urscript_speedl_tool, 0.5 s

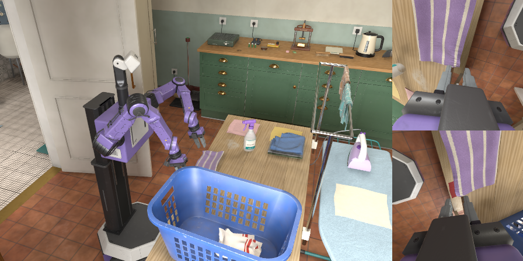R -77 1186 1434, 31 94 -14, 88 -34 -32, 30. L 28 1187 1727, 33 94 -8, -88 34 32, 30. Base. Camera 2032, 0 53 85, 100 1 0

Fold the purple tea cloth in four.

speedl(in_tool([0.002, -0.007, 0.000, -0.09, -0.02, 0.02]), a=5) # right
rq_move(175) # right
speedl(in_tool([0.026, -0.021, -0.003, -0.02, -0.03, -0.13]), a=5) # left
rq_move(172) # left
set_base([0.000, 0.000, 0.000])
